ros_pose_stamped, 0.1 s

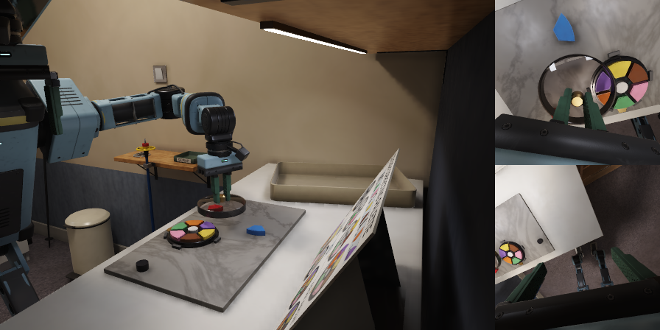R 464 27 1120, 0 0 -100, 0 -100 0, 110. L 431 492 873, 1 0 -100, -30 -95 -1, 21. Base. Camera 1040 -140 1200, -61 75 -26, 78 63 -1
right_pose: {position: {x: 0.4635, y: 0.0273, z: 1.1196}, orientation: {x: -1.000, y: 0.000, z: 0.000, w: 0.000}}
right_gripper: {position: 0.1100}
left_pose: {position: {x: 0.4307, y: 0.4917, z: 0.8729}, orientation: {x: -0.988, y: 0.151, z: -0.005, w: 0.003}}
left_gripper: {position: 0.0207}
base: {forward: 0.0000, left: 0.0000, turn_left: 0.000}

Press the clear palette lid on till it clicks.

right_pose: {position: {x: 0.4636, y: 0.0272, z: 1.1193}, orientation: {x: -1.000, y: 0.000, z: 0.000, w: 0.000}}
left_pose: {position: {x: 0.4225, y: 0.4361, z: 0.8669}, orientation: {x: -0.988, y: 0.152, z: -0.004, w: -0.001}}
left_gripper: {position: 0.0105}
base: {forward: -0.0003, left: 0.0001, turn_left: 0.000}
